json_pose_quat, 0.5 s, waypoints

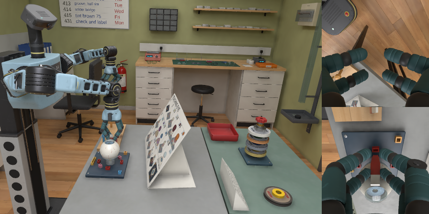R 453 -204 115, 0 -5 -100, 100 2 0, 11, tips 19 -13 131, 19 13 131, -19 14 131, -19 -14 131. L 335 343 202, 0 0 -100, 64 77 0, 20, tips 19 18 109, 19 -18 109, -19 -18 109, -19 18 109. Base. Camera 684 -1223 638, -1 94 -34, 100 3 3
{"right": {"position": [0.453, -0.204, 0.115], "rotation": [0.017, 0.701, 0.712, -0.016], "gripper": 0.011, "thumb": [0.019, -0.013, 0.131], "index": [0.019, 0.013, 0.131], "middle": [-0.019, 0.014, 0.131], "ring": [-0.019, -0.014, 0.131]}, "left": {"position": [0.335, 0.343, 0.202], "rotation": [0.001, -0.340, -0.941, -0.002], "gripper": 0.020, "thumb": [0.019, 0.018, 0.109], "index": [0.019, -0.018, 0.109], "middle": [-0.019, -0.018, 0.109], "ring": [-0.019, 0.018, 0.109]}, "base": [0.000, 0.000, 0.000]}

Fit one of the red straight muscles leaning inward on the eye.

{"right": {"position": [0.453, -0.200, 0.103], "rotation": [0.015, 0.705, 0.709, -0.013], "thumb": [0.019, -0.014, 0.131], "index": [0.019, 0.014, 0.131], "middle": [-0.019, 0.004, 0.127], "ring": [-0.019, -0.005, 0.127]}, "left": {"rotation": [0.002, -0.340, -0.941, -0.002], "index": [0.019, -0.017, 0.109], "ring": [-0.019, 0.017, 0.109]}}
